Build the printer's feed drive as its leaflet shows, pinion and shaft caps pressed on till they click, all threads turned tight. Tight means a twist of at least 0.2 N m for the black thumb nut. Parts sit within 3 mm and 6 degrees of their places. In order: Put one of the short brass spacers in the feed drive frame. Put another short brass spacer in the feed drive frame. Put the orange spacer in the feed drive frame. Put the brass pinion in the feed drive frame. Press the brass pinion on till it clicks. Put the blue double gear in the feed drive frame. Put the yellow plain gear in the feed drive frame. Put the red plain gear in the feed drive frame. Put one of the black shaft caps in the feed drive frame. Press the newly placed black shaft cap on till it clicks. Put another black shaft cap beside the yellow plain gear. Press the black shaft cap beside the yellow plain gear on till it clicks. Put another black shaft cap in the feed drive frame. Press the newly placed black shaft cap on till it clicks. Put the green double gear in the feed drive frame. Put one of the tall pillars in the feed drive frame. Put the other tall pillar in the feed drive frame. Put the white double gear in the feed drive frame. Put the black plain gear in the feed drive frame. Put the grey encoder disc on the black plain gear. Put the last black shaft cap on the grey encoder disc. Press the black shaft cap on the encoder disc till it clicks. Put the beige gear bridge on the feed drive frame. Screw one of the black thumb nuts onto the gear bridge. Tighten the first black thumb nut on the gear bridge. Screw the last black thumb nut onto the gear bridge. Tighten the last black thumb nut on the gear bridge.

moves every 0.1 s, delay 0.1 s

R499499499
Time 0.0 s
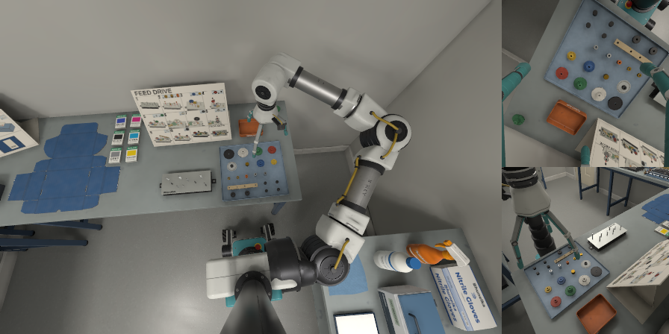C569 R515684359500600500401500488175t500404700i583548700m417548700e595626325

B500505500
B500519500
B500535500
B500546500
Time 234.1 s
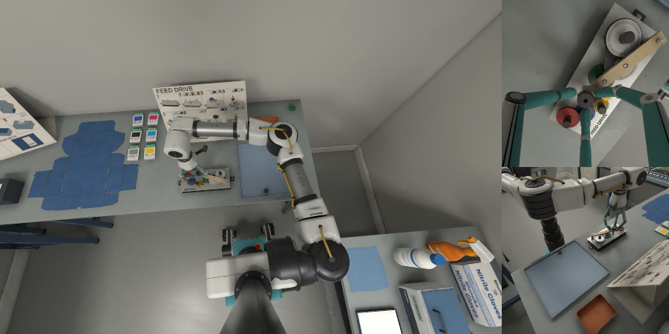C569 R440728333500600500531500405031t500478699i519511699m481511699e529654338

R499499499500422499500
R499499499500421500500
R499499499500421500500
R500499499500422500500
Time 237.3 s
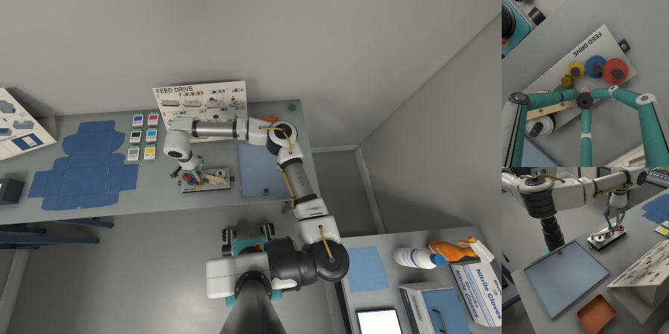C569 R440728333500600500474500596020t500483698i514507698m486510699e528654338

R500499498500574500500
R500499498500574500500
R499499498500574500500
R499499498500574500500t500509497i484495495m513488495
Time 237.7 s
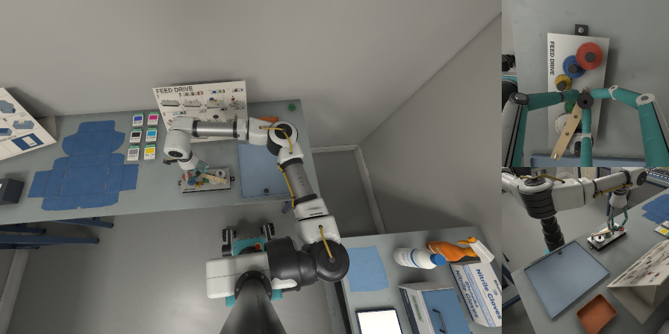C569 R440728333500600500554500584020t500483698i514507699m487510699e529654338

R499498498500574500500t500511496i482494493m515487493
R499498498500574500500t500513495i480492492m517486492
R499498498500574500500t500512496m518486492
R499498498500574500500
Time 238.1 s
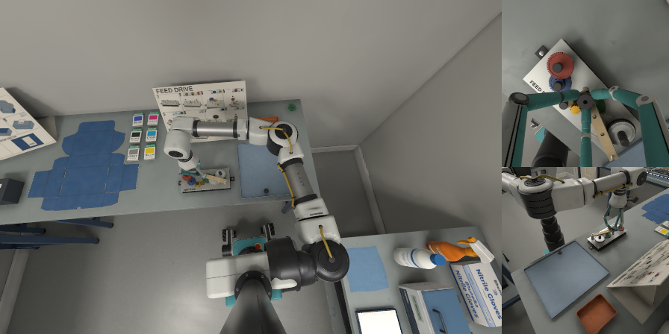C569 R440728333500600500598500517019t500484698i514508698m486510699e529654338

R499498498500574500500
R499498498500574500500
R499498498500574500500
R499498498500574500500
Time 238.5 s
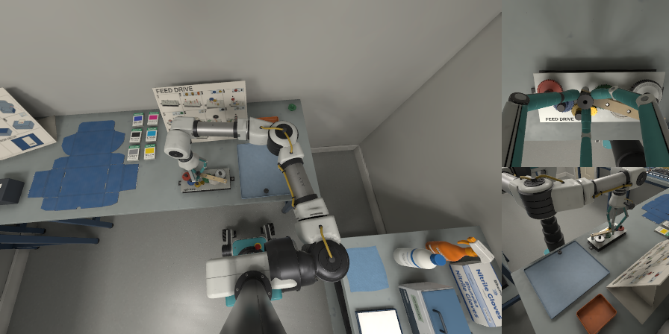C569 R440728333500600500579500439019t500484698i514508698m486509699e529654338

R498498498500574499500
R498498498500574499500
R498498498500574500500
R498498498500574500500
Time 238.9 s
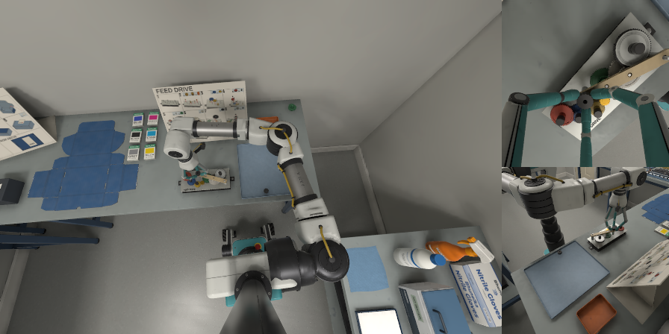C569 R440728333500600500508500400019t500484698i514507698m487509699e528654338

R499498499500574500500
R499498499500574500500e499505500
R499498499500574500500i480493492m517487492
R499498499500573500500
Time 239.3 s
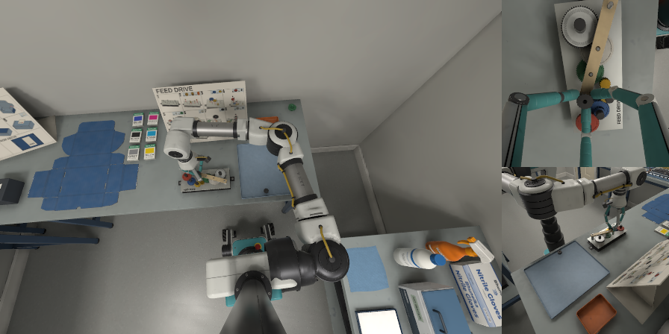C569 R440728333500600500432500427019t500483698i514507698m486509699e529655338

R499498499500563500500t500510497i484495494m514488494
R499498499500549500500t500507498i487497496m511490495
R499498499500530500500
Rm512491495
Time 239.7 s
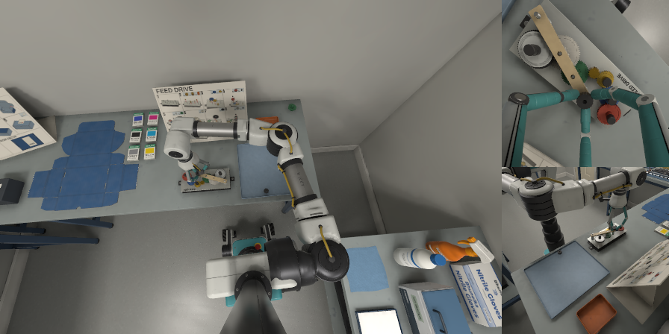C569 R440728333500600500402500478020t500483698i513508698m485508699e529655338

R499498499500506500500
hold
hold
hold
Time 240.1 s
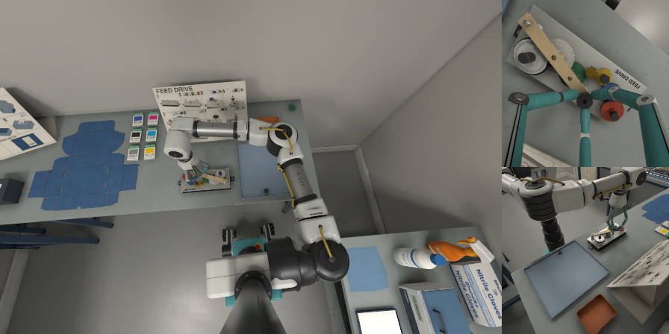C569 R440728333500600500401500484020t500483698i513508698m485508699e529655338

R499498499501494500500t500504499i494497498m507496498
R499498499501486500500t500501500i500500501m500500501
R499498499500465500500t500499500i501501500m499500500
R499499499500446499500t500498500i501501500m499501500
R499499499500431499500t500498500i502501499m499502499
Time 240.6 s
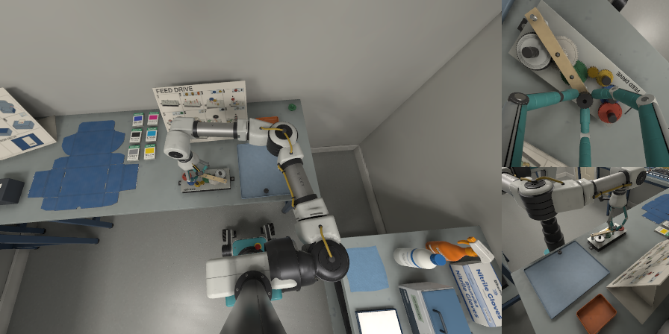C569 R440727333500600500407500462023t500481699i515510699m484508700e529655338

R499500499500425500500
R500499499500423500500m498501500
R500500499500422500500t500499500i502501500m498501500
R500499499501421500500i503501501
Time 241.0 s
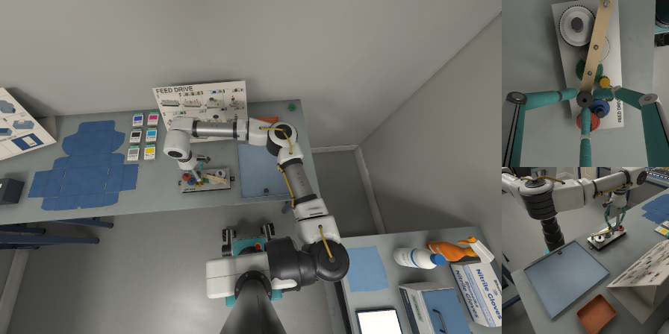C569 R440727333500600500465500406027t500480699i516510698m483510699e529654338

R499499499501421500500t500498501m498501501
R499499499500422500500
R499499499500422500500i501500500
R499500499500422500500
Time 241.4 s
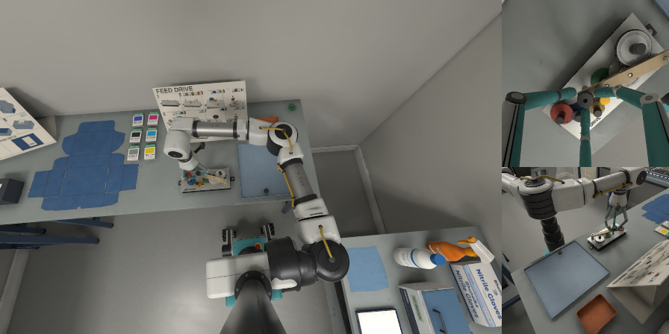C569 R440727333500600500550500414032t500477700i519511699m480511700e528654338

R500499499500421500500
R500499499500421500500
R500499499500422500500
R499499499500422500500
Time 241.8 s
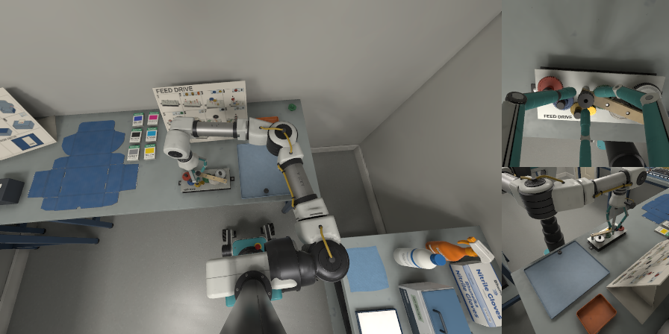C569 R440727333500600500599500484032t500477700i519511699m480511700e529654338

R499499499500422500500
R499499499500421500500
R499500499500421500500
R499500499500422500500
